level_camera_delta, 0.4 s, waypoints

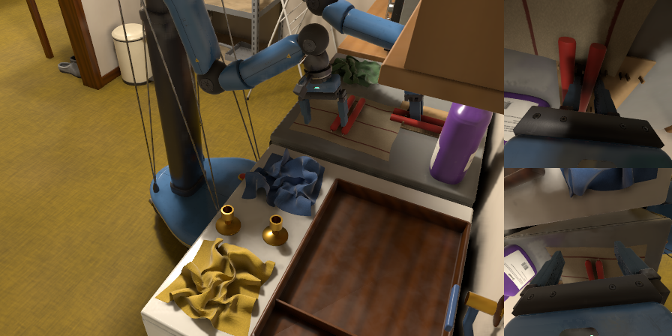R 201 664 934, 23 97 -12, -86 26 45, 94. L 504 736 1059, 23 97 -12, 46 0 89, 27. Base. Camera 1610, 0 67 74, 100 0 0

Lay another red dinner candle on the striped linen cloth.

L499500500500500500492 B500500500
